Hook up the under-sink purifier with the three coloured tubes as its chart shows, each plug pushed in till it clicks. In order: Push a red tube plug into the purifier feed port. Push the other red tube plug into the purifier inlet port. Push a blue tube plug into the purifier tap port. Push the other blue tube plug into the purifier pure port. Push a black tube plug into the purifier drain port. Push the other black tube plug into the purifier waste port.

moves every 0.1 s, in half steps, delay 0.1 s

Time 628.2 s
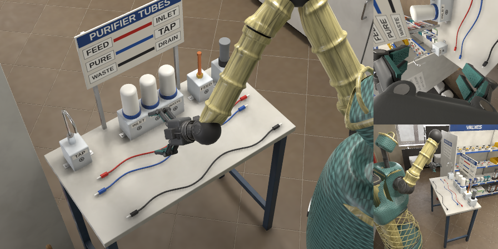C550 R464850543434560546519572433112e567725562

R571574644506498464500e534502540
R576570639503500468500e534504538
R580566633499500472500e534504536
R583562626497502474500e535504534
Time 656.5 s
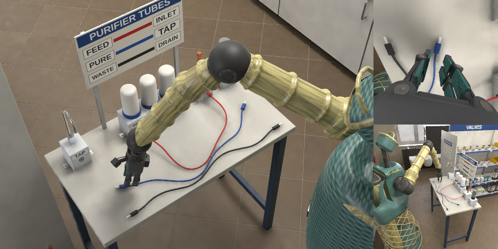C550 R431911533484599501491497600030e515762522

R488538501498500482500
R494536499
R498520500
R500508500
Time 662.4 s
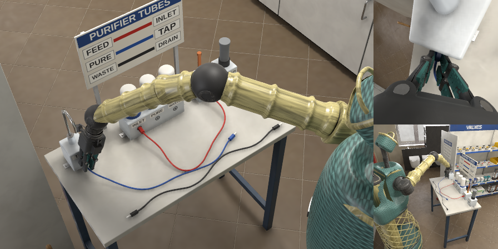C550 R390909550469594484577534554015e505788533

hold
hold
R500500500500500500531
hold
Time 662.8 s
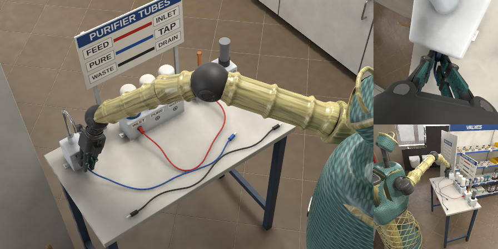C550 R390909550469594484577534554018e505789533

hold
hold
hold
hold
hold
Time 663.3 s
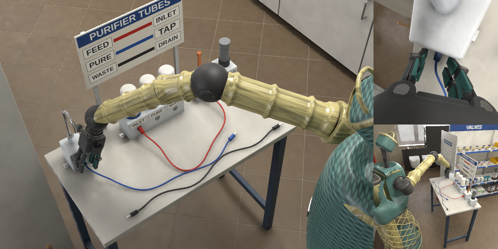C550 R390909550469594484577534554047e505789533

hold
R515478494
R531458489500502500500
R557450496502508500500
R580462504502516500500
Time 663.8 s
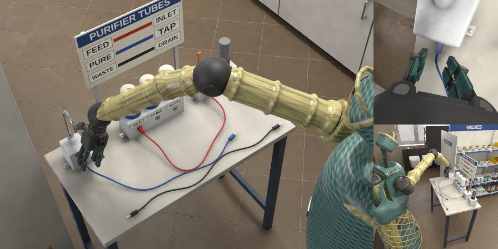C550 R397902549468594486578534552047e509777531

R593476516502524500500
R598488523504528500500
R602492523504528500500
R602492523502528500500
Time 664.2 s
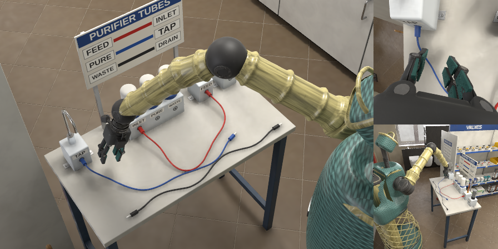C550 R419899553465593495586535536047e519758530

R602492523502530502500
R604494523502530502500
R604496523502528502500
R602498523502528502500
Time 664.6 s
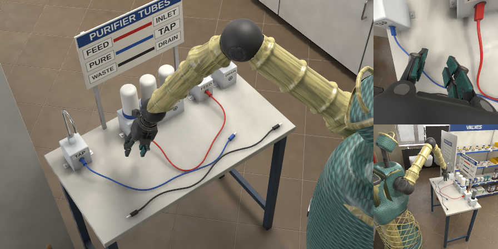C550 R441897558462592504591537517047e529745533

R602500525500528502500
R600500525498528502500
R602502523498528500500
R602504521496526500500
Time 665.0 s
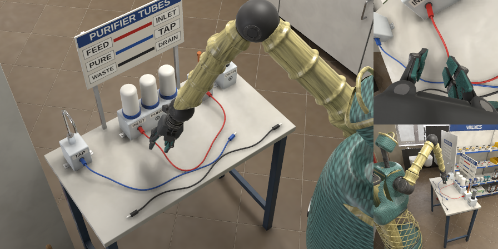C550 R461897563461591511592539499047e537739540

R602506521496526500500
R602506523496528500500
R602508523494528499500
R600510521494526499500
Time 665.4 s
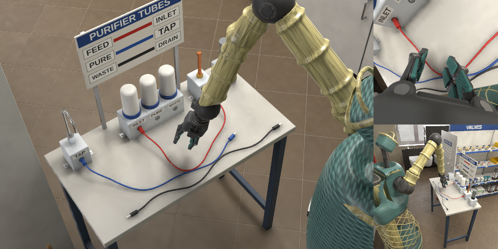C550 R487898569463592516589540476047e552733558

R600512521494526497500
R600512523492528497500e559502571
R600510523492528497500e566504575
R600512521494526497500e565506567
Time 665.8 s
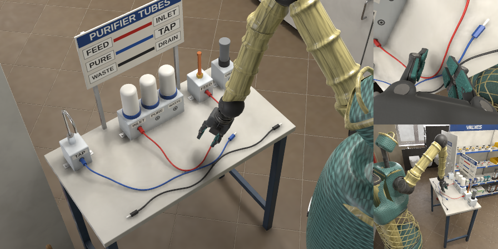C550 R509901574468593518582537456047e566734575

R591512518494524497500e558508556
R577510516496522500500e553506548
R559506512498516500500e539506532
R541504508498510498500e526504521
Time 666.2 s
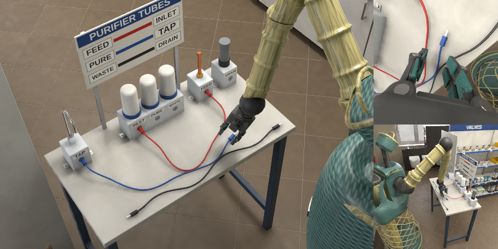C550 R527903578471594520574535443047e579736587

R522502504498506498500e513502509
hold
R500500500
hold
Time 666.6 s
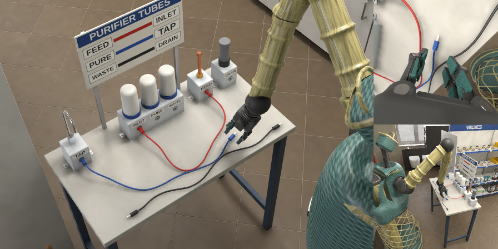C550 R530903578472594520573534440047e581736589

hold
hold
hold
R493512505495502487483
R487522513490502477500e392480400
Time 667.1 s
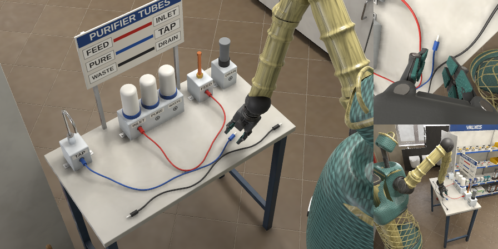C550 R529905579476595518574531440043e576735584

R481522510490502477500
R483516508492502483500
R491512511494502485500
R491514511494500483500
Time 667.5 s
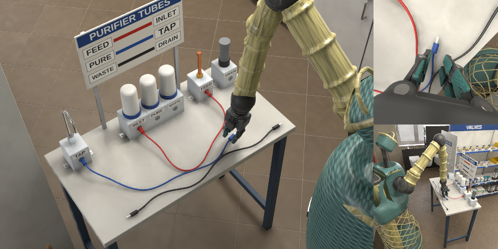C550 R526909582490599512576515437030e551734559

R483524510492500481500e376550360
R481534510490502479500e385572385
R491540509494502483500e424564442
R499538508e466540500
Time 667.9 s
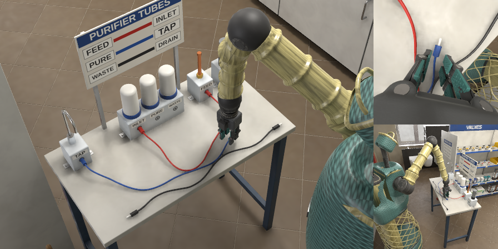C550 R523916583504600506577500436030e528747536

R504524504e490518517
R502510500e499506512
Re501502506
hold
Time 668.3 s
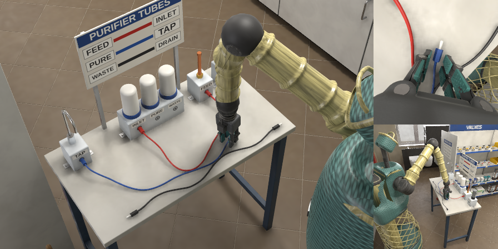C550 R523920584505600506577500436030e527750539

hold
hold
hold
R500500498500500500471
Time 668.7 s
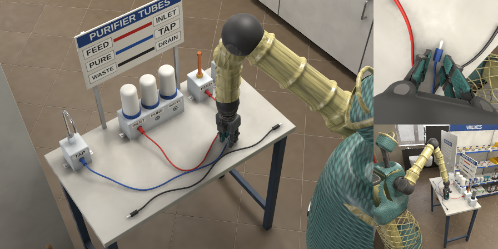C550 R523920584504600506577500436030e527749539

R500500500
hold
hold
R500500498
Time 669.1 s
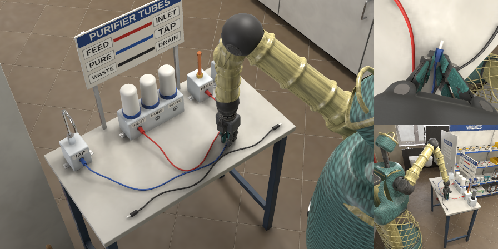C550 R523919584504600506577500436015e527749539

R500484498502494502500
R498464500504488504500
R492456501507480509500
R484464500509472513500
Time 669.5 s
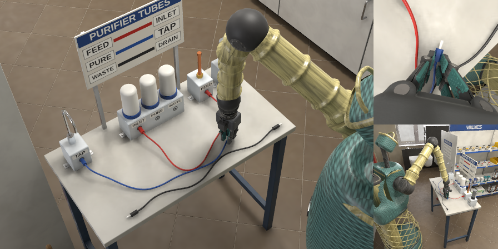C550 R522913584500600509582505443015e533743540

R470476501510470515500
R455484503510468517500
R445486502510468515500
R439488502510468515500
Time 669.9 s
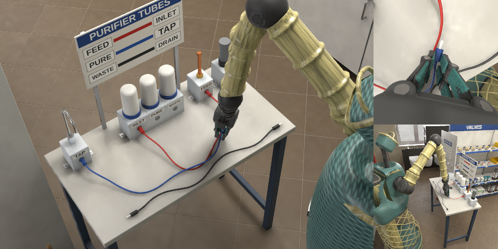C550 R513909585486598515592519466015e546737555

R436490501510468515500
R435492505511468511500
R433494505511466507500
R427494502510466503500
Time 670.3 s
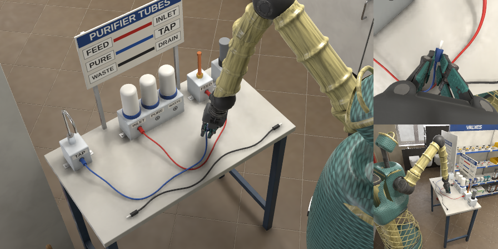C550 R499907586474595518596528492015e549738562

R429496503508466497500
R434498501505466490500
R438500501501466486500
R439500504500468482500
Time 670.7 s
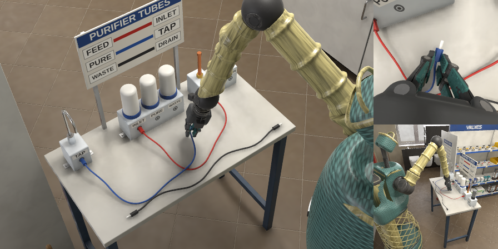C550 R485907586474595516596523515015e541740554

R441502504500468482500
R443502504500470482500
R447504508498470482500
R453504511498470482500
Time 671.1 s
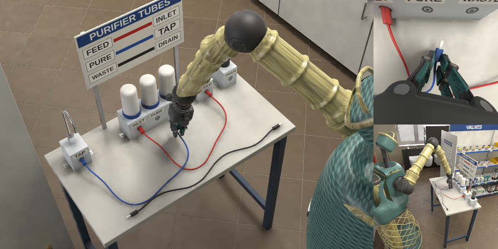C550 R472907587485598510592510538015e529747540

R464504516498472484500
R478506518497478488500
R488504515499486494500
hold
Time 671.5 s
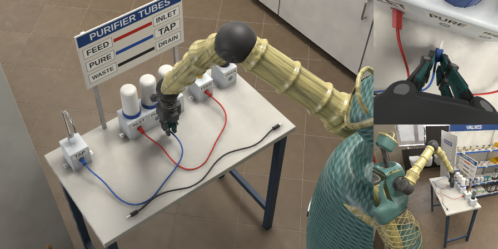C550 R465909591496600506583500556015e522756538

hold
hold
R500498500500500498500
hold
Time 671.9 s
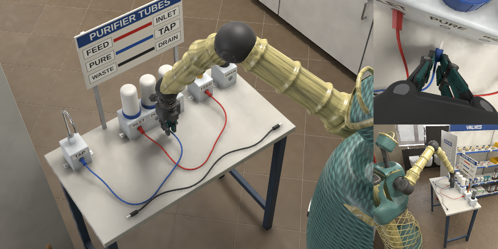C550 R465909591496600506583500556015e522756538

hold
hold
R489500511
R480500522498498500500
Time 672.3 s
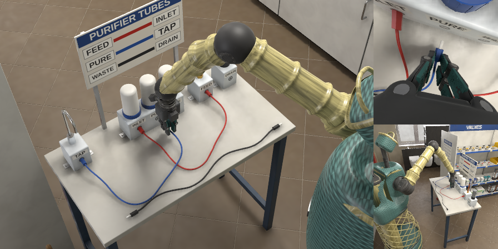C550 R464908592496600506583500556015e522757538

R479500524
R486500521
R490498515
R489498513
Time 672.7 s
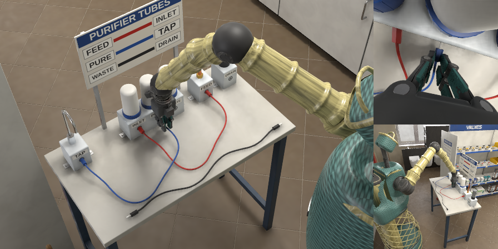C550 R461908596496600505582500557015e521759542

R488500517
R488500517
R488500517
R486502521
